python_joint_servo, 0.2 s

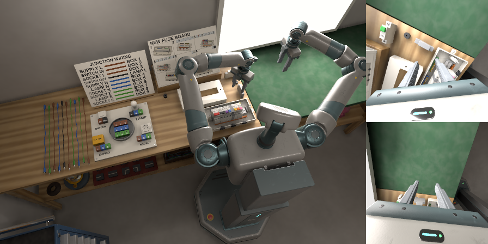R joints 106 54 -86 105 -77 104 -41, 565 -332 238, 0 -1 -100, -100 -7 0, 56. L joints 105 6 -101 95 -76 80 34, 540 -80 119, -1 1 -100, -80 -60 1, 56. Torso joints 618. Base. Camera -301 381 1408, 46 -6 -88, -18 -98 -3
right.servo_j([1.845, 0.943, -1.493, 1.826, -1.342, 1.819, -0.723])
right.gripper.move(0.056)
left.servo_j([1.825, 0.100, -1.768, 1.659, -1.319, 1.388, 0.588])
left.gripper.move(0.056)
torso.move(0.618)
base.move(0.000, 0.000, 0.000)

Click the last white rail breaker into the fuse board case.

right.servo_j([1.846, 0.944, -1.493, 1.826, -1.341, 1.820, -0.723])
left.servo_j([1.810, 0.027, -1.815, 1.328, -1.282, 1.409, 0.789])
